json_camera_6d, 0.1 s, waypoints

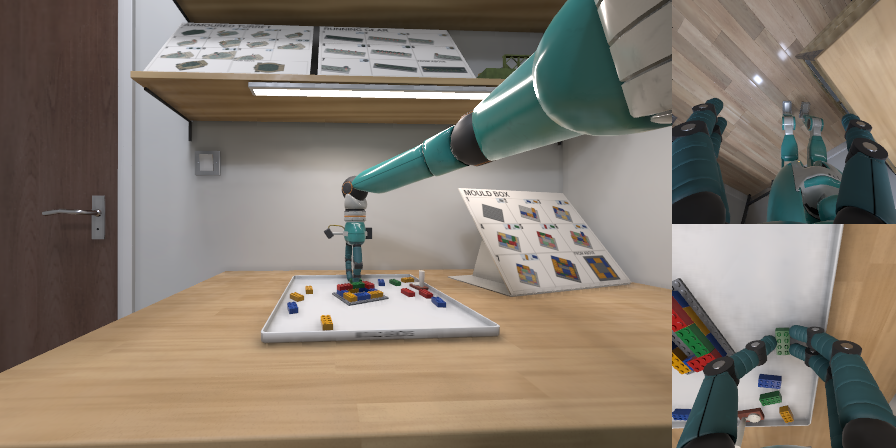R 50 142 603, 0 100 1, -9 -1 100, 13, tips 0 -17 145, 12 14 147, -12 13 147. L -377 -58 59, 0 100 0, 70 0 72, 126, tips 0 75 145, 12 -74 147, -12 -74 147. Base. Head -46 0. Camera 161, 0 -100 0
{"right": {"position": [0.050, 0.142, 0.603], "rotation": [-0.996, -0.002, -0.094, -0.094, -0.009, 0.996], "gripper": 0.013, "thumb": [0.000, -0.017, 0.145], "index": [0.012, 0.014, 0.147], "middle": [-0.012, 0.013, 0.147]}, "left": {"position": [-0.377, -0.058, 0.059], "rotation": [-0.718, 0.001, 0.696, 0.696, 0.001, 0.718], "gripper": 0.126, "thumb": [0.000, 0.075, 0.145], "index": [0.012, -0.074, 0.147], "middle": [-0.012, -0.074, 0.147]}, "base": [0.000, 0.000, 0.000], "head": [-0.800, -0.001]}

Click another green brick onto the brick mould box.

{"right": {"position": [0.051, 0.142, 0.603], "rotation": [-0.996, -0.002, -0.093, -0.093, -0.009, 0.996], "gripper": 0.000, "thumb": [0.000, -0.009, 0.142], "index": [0.012, 0.010, 0.145], "middle": [-0.012, 0.008, 0.145]}, "left": {"position": [-0.377, -0.059, 0.060], "rotation": [-0.718, 0.001, 0.696, 0.696, 0.000, 0.718], "gripper": 0.126, "thumb": [0.000, 0.075, 0.145], "index": [0.012, -0.074, 0.147], "middle": [-0.012, -0.074, 0.147]}, "base": [0.000, 0.000, 0.000], "head": [-0.798, -0.001]}
